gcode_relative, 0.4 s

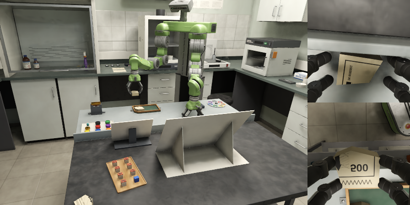R 520 -42 99, 0 0 -100, -89 46 0, 55, tips 18 -37 146, 18 34 146, -18 34 146, -18 -31 146. L 457 496 26, 0 -1 -100, 92 -40 0, 75, tips 19 46 147, 18 -45 147, -18 -45 147, -18 45 147. Base. Camera 1467 1231 637, -63 -69 -37, -75 67 2

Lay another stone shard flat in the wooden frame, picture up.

T1 G91 G1 X0.0 Y0.0 Z0.0 A0.0 B0.0 C0.0 S39.9
T2 G91 G1 X-0.7 Y-0.7 Z-0.1 A0.0 B0.0 C0.0 S60.6
T2 M100 (thumb) 0.0 -8.4 0.0
T2 M100 (index) 0.0 8.5 0.0
T2 M100 (middle) 0.0 7.6 0.3
T2 M100 (ring) 0.0 -8.4 0.0
